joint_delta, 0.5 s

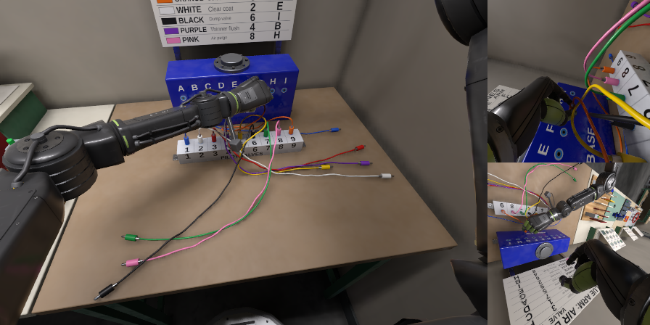R joints 123 12 -71 24 100 -98 -121, 635 -163 477, 80 -1 -60, -39 75 -54, 15, tips 15 26 124, 15 68 125, 6 44 74, -10 40 66, -22 39 60. L joints 82 8 -95 63 17 -2 29, 667 -149 125, 73 -34 -60, 0 87 -49, 2, tips 16 -35 125, 16 -59 126, 7 -45 62, -10 -43 56, -22 -42 50. Torso joints 389. Base. Head -8 49. Camera 102 -12 505, 65 -9 -75, -14 -99 0

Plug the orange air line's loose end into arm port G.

R500500500500500500500499t500499500i500500500m500500500r500500500l500500500 L522479470444518540517498t502486496i502513495m500501501r500500500l501500500 B500500500
